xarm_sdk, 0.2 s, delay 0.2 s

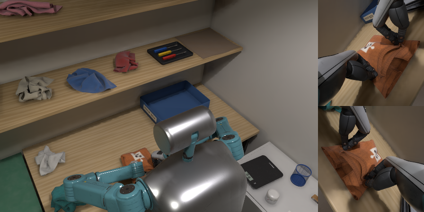R 369 -83 29, 0 0 -100, 96 30 0, 0, tips 15 42 124, 22 52 126, 4 41 122. L 373 49 29, 0 0 -100, -95 30 0, 0, tips 13 -47 124, 22 -47 124, 3 -47 125. Base. Camera -441 483 1311, 63 -43 -65, -54 -84 4
right.set_servo_cartesian([369.3, -83.3, 29.4, 179.9, 0.0, 107.2])
right.set_gripper_position(0)
right.move_thumb(14.5, 42.0, 123.9)
right.move_index(22.4, 52.3, 126.3)
right.move_middle(4.3, 41.2, 122.2)
left.set_servo_cartesian([372.8, 49.1, 29.1, -179.8, 0.0, -107.7])
left.set_gripper_position(0)
left.move_thumb(12.9, -47.4, 123.8)
left.move_index(21.7, -46.7, 124.4)
left.move_middle(3.3, -46.9, 125.1)
base.move(0.0, 0.0, 0.0)

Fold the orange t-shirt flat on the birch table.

right.set_servo_cartesian([371.3, -83.4, 36.4, 179.8, 0.1, 107.2])
right.move_thumb(19.9, 75.1, 105.7)
right.move_index(17.7, 24.6, 112.1)
right.move_middle(5.8, 35.3, 118.2)
left.set_servo_cartesian([374.8, 49.1, 35.1, -179.8, 0.0, -107.7])
left.set_gripper_position(2)
left.move_thumb(19.4, -80.7, 105.7)
left.move_index(17.8, -24.6, 112.4)
left.move_middle(5.6, -35.0, 117.9)
base.move(0.0, 0.1, 0.0)
